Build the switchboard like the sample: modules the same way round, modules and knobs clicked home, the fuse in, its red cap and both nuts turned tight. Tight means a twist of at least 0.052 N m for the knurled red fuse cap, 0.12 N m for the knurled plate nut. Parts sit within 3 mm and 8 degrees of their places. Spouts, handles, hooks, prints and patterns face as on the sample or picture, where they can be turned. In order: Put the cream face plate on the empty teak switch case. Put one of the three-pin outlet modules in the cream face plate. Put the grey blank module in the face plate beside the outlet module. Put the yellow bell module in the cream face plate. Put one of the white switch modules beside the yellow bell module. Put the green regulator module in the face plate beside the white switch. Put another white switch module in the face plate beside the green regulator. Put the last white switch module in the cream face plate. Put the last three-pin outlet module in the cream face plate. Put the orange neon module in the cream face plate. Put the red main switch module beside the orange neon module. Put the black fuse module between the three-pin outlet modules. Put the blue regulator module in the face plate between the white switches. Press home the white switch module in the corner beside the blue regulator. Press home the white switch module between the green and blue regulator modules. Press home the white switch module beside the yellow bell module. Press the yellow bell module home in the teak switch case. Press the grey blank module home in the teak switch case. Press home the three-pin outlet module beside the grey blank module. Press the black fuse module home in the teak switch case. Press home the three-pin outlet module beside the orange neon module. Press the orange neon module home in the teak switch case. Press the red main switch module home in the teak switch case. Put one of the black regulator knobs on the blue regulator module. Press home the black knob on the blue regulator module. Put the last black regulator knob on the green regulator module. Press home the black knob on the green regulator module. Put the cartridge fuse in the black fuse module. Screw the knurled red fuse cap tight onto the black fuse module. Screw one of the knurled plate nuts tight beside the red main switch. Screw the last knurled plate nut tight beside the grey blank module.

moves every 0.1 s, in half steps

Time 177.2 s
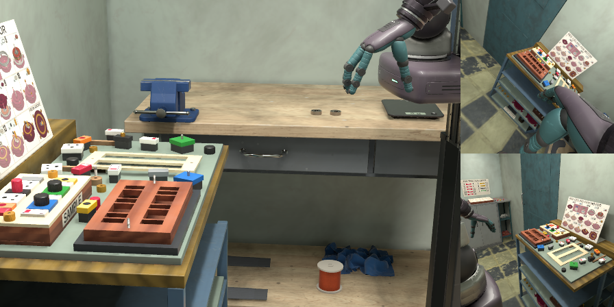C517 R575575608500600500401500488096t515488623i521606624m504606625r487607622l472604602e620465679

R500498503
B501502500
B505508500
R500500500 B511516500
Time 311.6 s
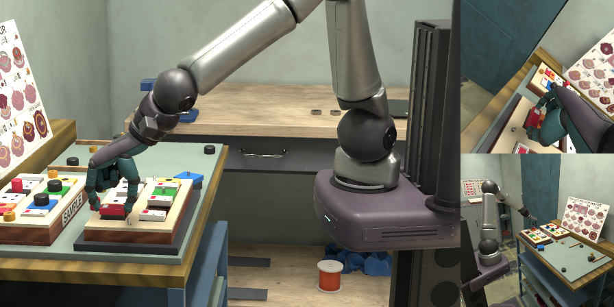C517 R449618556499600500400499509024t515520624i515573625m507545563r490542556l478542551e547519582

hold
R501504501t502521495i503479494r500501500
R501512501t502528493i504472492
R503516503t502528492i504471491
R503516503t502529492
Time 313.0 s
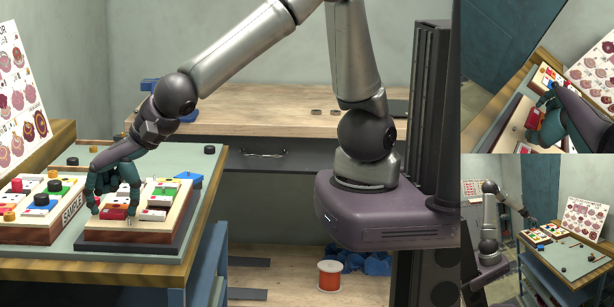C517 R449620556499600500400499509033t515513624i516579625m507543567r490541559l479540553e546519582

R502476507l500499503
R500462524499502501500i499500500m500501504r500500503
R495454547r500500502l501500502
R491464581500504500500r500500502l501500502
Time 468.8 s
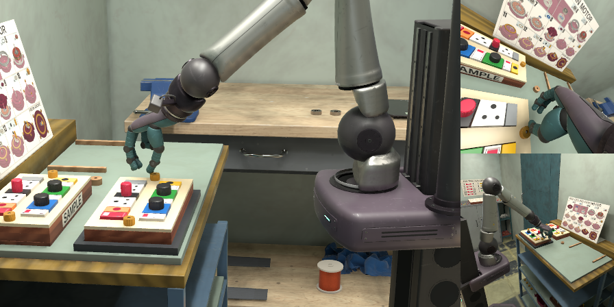C517 R457618613492600505415491552021t517532623i523567625m507568625r490539565l478539558e554513609

R524502492500482500500t495494501l501500501
R520502483500482500500t497492501
R513502477500482500500t499492501
R504500474500482500500t501493502
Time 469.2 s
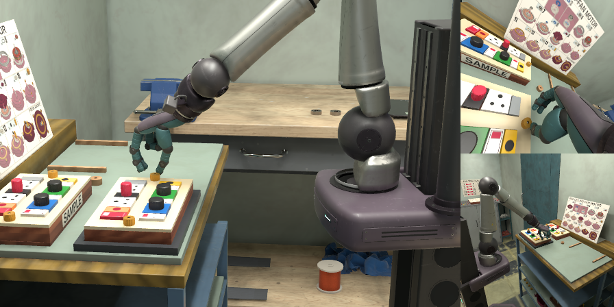C517 R460619611492600504410491543024t510528623i523567625m507568625r490540566l479539559e558512609

R496500472500482500500t503494502
R486500477500482500500t505496501
R481500483500484500500t506499500
R477500493500484500500t506501500
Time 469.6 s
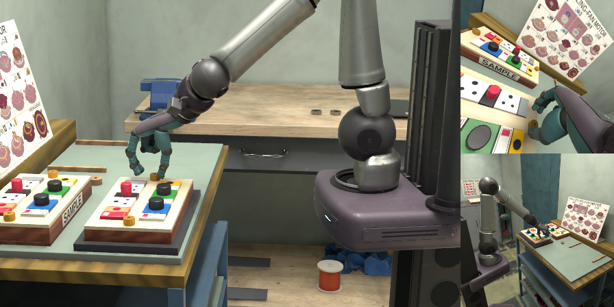C517 R459619607492600503406491533032t513520625i523567625m507568625r490540566l479539559e557513610

R476500503500484500500t504504500
R479500511500482500500t503505500
R484500518500482500500t501507499
R493498523499482501500t498507499
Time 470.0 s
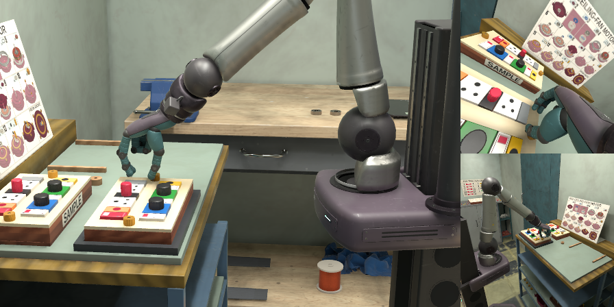C517 R455619607492600503403492523030t520523625i523567625m507568625r490540566l479539559e554513611

R500498527499482501500
R511498526500482500500t493504499
R518498522500482500500t490501499
R525498512500482500500t492497500
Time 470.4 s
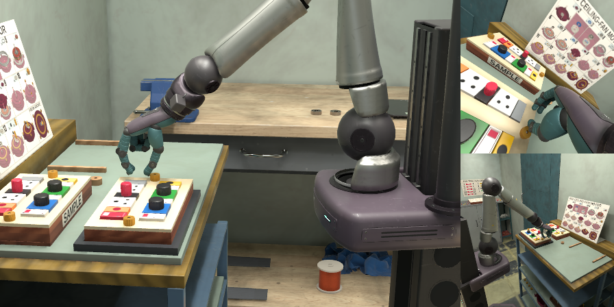C517 R455619610491600501401491513020t518532623i523567625m507568625r490540566l479539559e555513614

R527500503500484500500t493494501
R529502494500484500500t496492501
R528502487500484497500t499493501
R526504483499488489500t501494501
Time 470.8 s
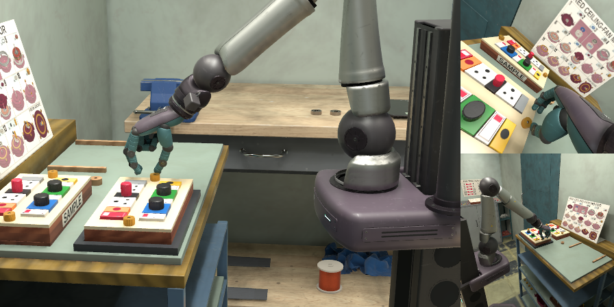C517 R460619610492600501400492503024t510528623i523567625m507568625r490540566l479539559e559513616

R522504482499494483500t503495501
R514502488499498486500t503498501
Rt503501500
Rt502502500
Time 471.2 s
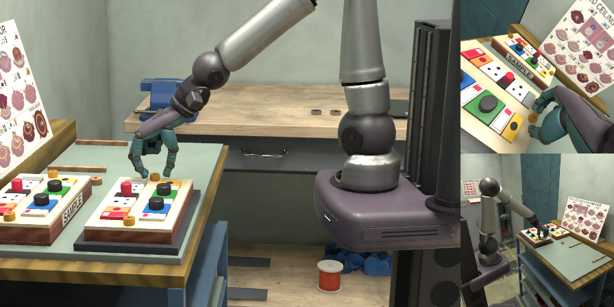C517 R463619608499600500400499501028t514524624i523567625m507568625r490540566l479539559e559513618

hold
R501498501
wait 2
R497498497500500506500
R491496492501500514500
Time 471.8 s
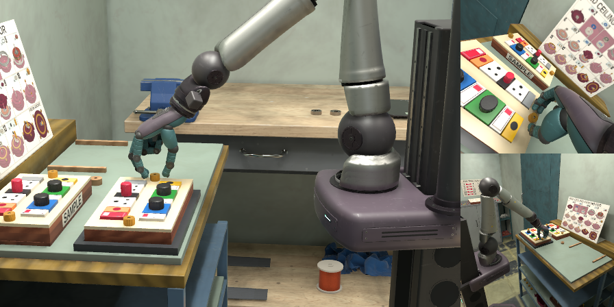C517 R463619608499600500400499501027t515526624i523567625m507568625r490540566l479539559e559513618

R485496487501500517500
R479496484499500513500
R475496488t500501500
R471498493
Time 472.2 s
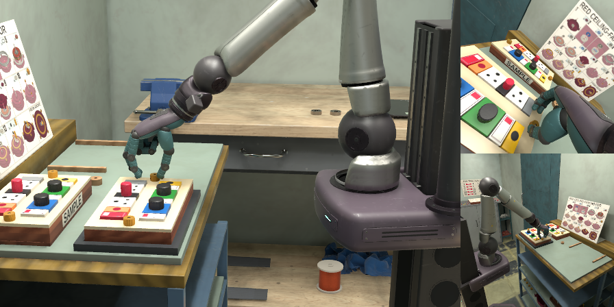C517 R459619605492600500400492501030t515523625i523567625m507568625r490540566l479539559e558513616

R473500503
R475500513t499506499
R483500522t498506499
R492500530t496505499
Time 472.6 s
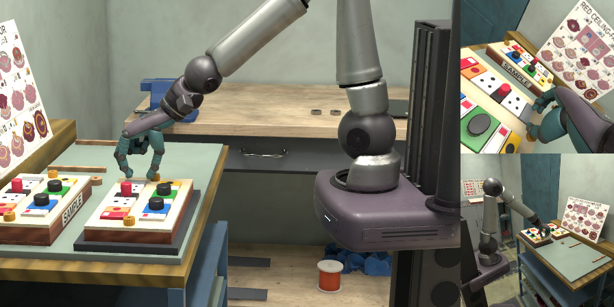C517 R455619605491600500400491501026t519527624i523567625m507568625r490540566l479539559e554513617

R502500531t494503500
R513500528t495500500
R521500519t497498500
R527500511t498496501
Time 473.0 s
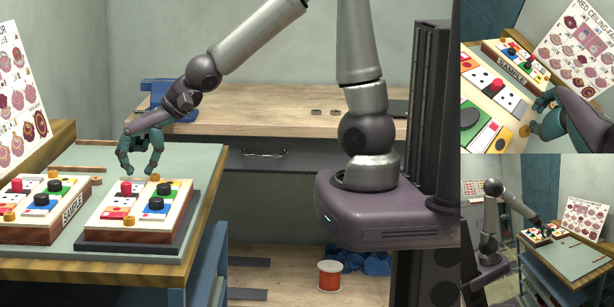C517 R455619610491600500400491501020t514532623i523567625m507568625r490540566l479539559e555513619

R530500503t499494501
R531500493t500494501
R528502487500500494500t502493501
R525502482501500484500t503493501
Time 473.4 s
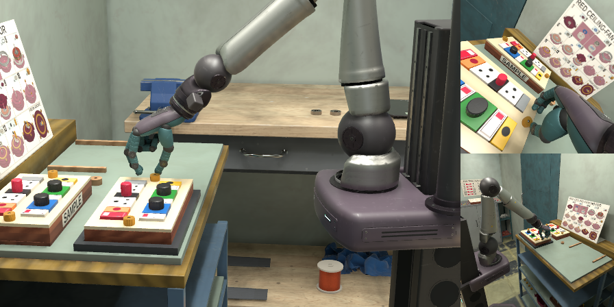C517 R460619610492600500400492501024t511528624i523567625m507568625r490540566l479539559e559513618

R519502485500500482500t504495501
Rt503499500
Rt501502500
hold
